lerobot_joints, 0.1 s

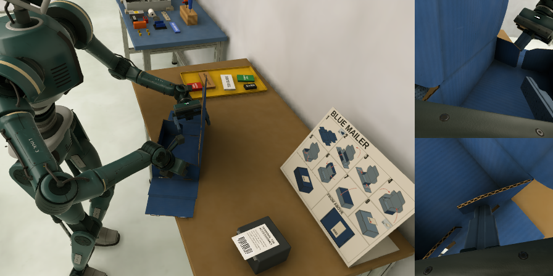R joints 55 45 -79 99 -122 44 -7, 509 -120 891, 40 43 -81, 86 -48 17, 0. L joints 23 29 -32 74 -55 51 -102, 526 95 933, 34 -94 -9, -94 -33 -12, 110. Torso joints 478. Base. Camera 601 -931 1763, -1 75 -66, 100 6 4
{"right_j1.pos": 54.5, "right_j2.pos": 45.3, "right_j3.pos": -78.9, "right_j4.pos": 99.3, "right_j5.pos": -122.5, "right_j6.pos": 44.5, "right_j7.pos": -6.7, "right_grip.pos": 0, "left_j1.pos": 22.8, "left_j2.pos": 29.1, "left_j3.pos": -31.6, "left_j4.pos": 74.4, "left_j5.pos": -55.1, "left_j6.pos": 51.4, "left_j7.pos": -101.7, "left_grip.pos": 100, "t1.pos": 478.4, "forward.pos": 0.0, "left.pos": 0.0, "turn_left.pos": 0.0}

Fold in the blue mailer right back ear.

{"right_j1.pos": 50.3, "right_j2.pos": 39.2, "right_j3.pos": -75.4, "right_j4.pos": 99.3, "right_j5.pos": -139.7, "right_j6.pos": 47.5, "right_j7.pos": 14.3, "right_grip.pos": 0, "left_j1.pos": 21.4, "left_j2.pos": 27.2, "left_j3.pos": -30.1, "left_j4.pos": 71.9, "left_j5.pos": -54.8, "left_j6.pos": 52.4, "left_j7.pos": -108.3, "left_grip.pos": 100, "t1.pos": 477.4, "forward.pos": 0.1, "left.pos": 0.1, "turn_left.pos": 0.0}
